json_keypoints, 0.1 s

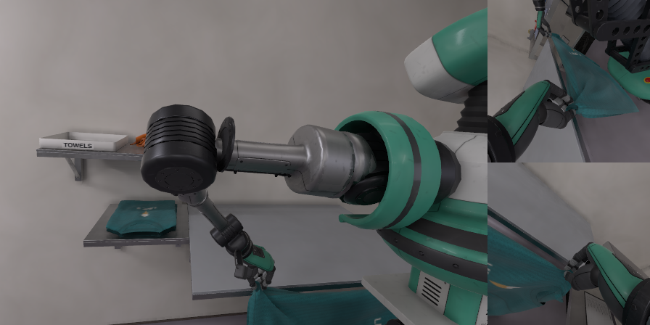R 261 -286 861, 26 0 -96, 96 -1 26, 0, tips 13 45 122, 16 58 126, 4 57 125, -12 51 122, -28 53 109. L 271 294 886, 30 0 -95, -2 100 -1, 0, tips 18 -42 123, 24 -58 126, 4 -56 126, -13 -50 122, -28 -51 109. Base. Camera -357 515 1354, 95 -24 -19, -22 -97 9
{"right": {"points": [228.8, -286.2, 976.6, 250.9, -285.9, 858.3, 270.2, -286.0, 863.6], "thumb": [13.2, 45.3, 121.9], "index": [16.4, 58.2, 125.8], "middle": [3.5, 57.0, 124.8], "ring": [-12.4, 51.3, 122.0], "little": [-27.6, 53.2, 109.3]}, "left": {"points": [234.1, 294.4, 1000.4, 270.4, 304.0, 886.0, 270.9, 284.0, 886.2], "thumb": [17.7, -42.1, 122.8], "index": [23.8, -58.1, 126.3], "middle": [3.9, -56.2, 125.7], "ring": [-12.5, -50.1, 121.8], "little": [-27.7, -51.5, 109.2]}, "base": [0.0, 0.0, 0.000]}

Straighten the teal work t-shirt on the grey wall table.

{"right": {"points": [229.2, -286.1, 994.3, 252.2, -285.9, 876.1, 271.4, -286.0, 881.5], "thumb": [18.9, 70.5, 108.7], "index": [19.3, 37.8, 117.7], "middle": [4.4, 48.7, 120.9], "ring": [-12.4, 51.1, 121.9], "little": [-27.5, 53.2, 109.3]}, "left": {"points": [237.2, 295.3, 1013.6, 273.2, 304.6, 899.0, 273.7, 284.6, 899.3], "thumb": [19.2, -70.1, 108.2], "index": [19.9, -37.9, 117.7], "middle": [4.5, -45.9, 120.7], "ring": [-12.5, -50.5, 121.8], "little": [-27.7, -51.4, 109.2]}, "base": [-0.1, 0.0, 0.000]}
